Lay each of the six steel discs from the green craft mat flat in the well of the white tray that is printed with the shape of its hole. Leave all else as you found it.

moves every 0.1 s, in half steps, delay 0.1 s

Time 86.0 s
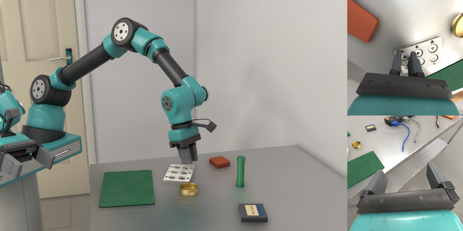C516 R416598471581535453456482412094 L512626537519597484436500423018

L502516495
L501512497
hold
L500502500500500500507
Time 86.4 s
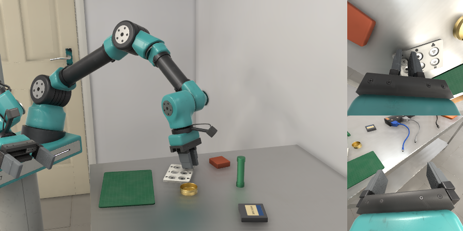C516 R416598471581535453456482412094 L512629537519597484436500423018

L500502500
hold
hold
hold
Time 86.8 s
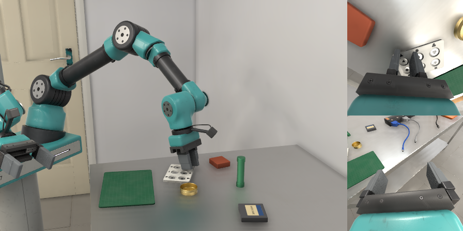C516 R416598471581535453456482412094 L512629537519597484436500423025

hold
L500494500
L500488500
L498476501
L495464503500500500535
L487448509
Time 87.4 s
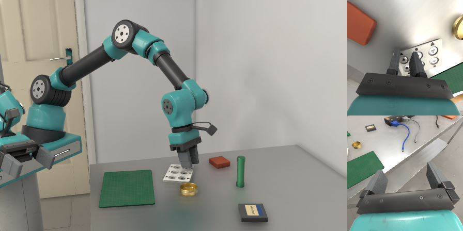C516 R416598471581535453456482412094 L512625537519597484436500423025

L480436518
L472428524
L467430527
L469440526
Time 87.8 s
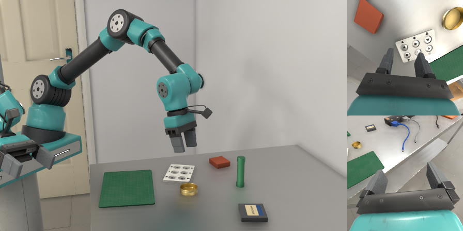C516 R416598471581535453456482412094 L507611541520597484436500423060

L472454524
L480468518
L488480511
L492490507
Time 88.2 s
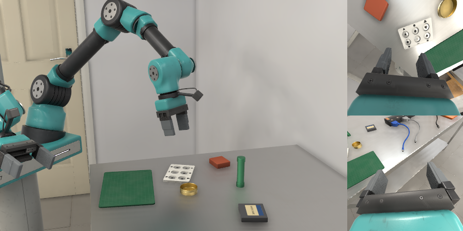C516 R416598471581535453456482412094 L502601546520597484436500423060

L495494503
hold
L500500500
hold
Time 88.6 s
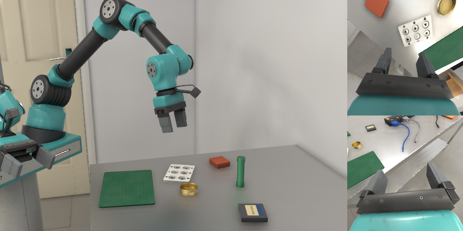C516 R416598471581535453456482412094 L501600546519597484436500423060

hold
hold
hold
hold
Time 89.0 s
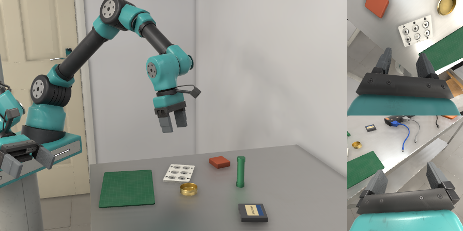C516 R416598471581535453456482412094 L501600546519597484436500423060

hold
hold
hold
hold
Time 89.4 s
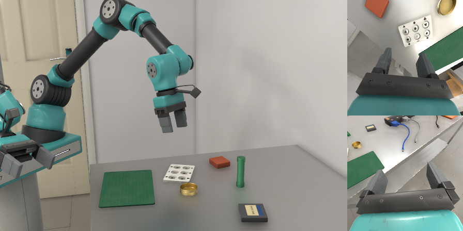C516 R416598471581535453456482412094 L501600546519597484436500423060

done
